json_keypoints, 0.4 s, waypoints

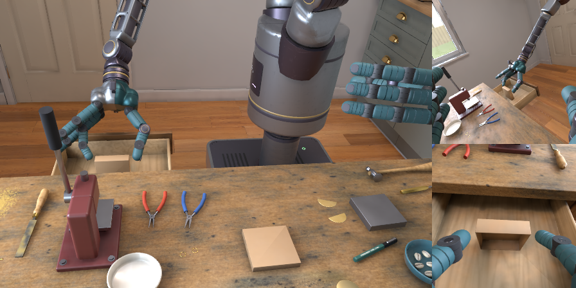R 706 413 724, 4 80 -60, 100 1 8, 115, tips 0 -75 232, 37 165 206, 0 69 235, -37 165 206. L 123 681 1078, 86 -51 -7, -50 -79 -34, 202, tips 0 120 232, 37 -117 234, 0 -117 234, -37 -117 234. Camera 558 1355 1425, -15 -80 -58, -99 14 6
{"right": {"points": [700.7, 317.4, 795.6, 638.3, 412.8, 718.2, 773.3, 414.0, 729.3], "thumb": [0.0, -75.0, 231.7], "index": [36.8, 164.5, 206.4], "middle": [0.0, 68.7, 234.6], "ring": [-36.8, 164.5, 206.4]}, "left": {"points": [20.3, 742.6, 1086.6, 67.4, 593.2, 1040.2, 178.7, 769.3, 1116.0], "thumb": [0.0, 119.6, 231.8], "index": [36.8, -116.9, 234.5], "middle": [0.0, -116.9, 234.5], "ring": [-36.8, -116.9, 234.5]}}

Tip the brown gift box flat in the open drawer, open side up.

{"right": {"points": [700.8, 328.7, 786.1, 647.6, 424.9, 709.0, 767.7, 424.4, 719.8], "thumb": [0.0, -67.3, 231.6], "index": [36.9, 164.2, 206.2], "middle": [0.0, 60.7, 234.6], "ring": [-36.9, 164.2, 206.2]}, "left": {"points": [19.9, 742.5, 1086.5, 67.1, 593.1, 1040.2, 178.4, 769.2, 1116.0]}}
